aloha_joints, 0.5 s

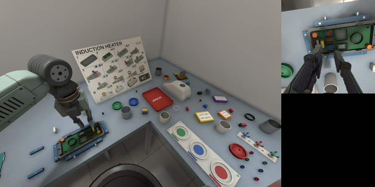R joints -89 104 65 130 63 99 -54, 532 111 81, 0 0 -100, -13 99 0, 25. Torso joints 583. Base. Camera 234 -27 467, 69 -24 -68, -32 -95 0
[-1.547, 1.819, 1.134, 2.262, 1.094, 1.732, -0.938, 0.21, 0.583, 0.000, 0.000, 0.000]

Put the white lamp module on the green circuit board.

[-1.629, 1.845, 1.171, 2.070, 1.130, 1.774, 0.000, 0.21, 0.582, 0.000, 0.000, 0.000]
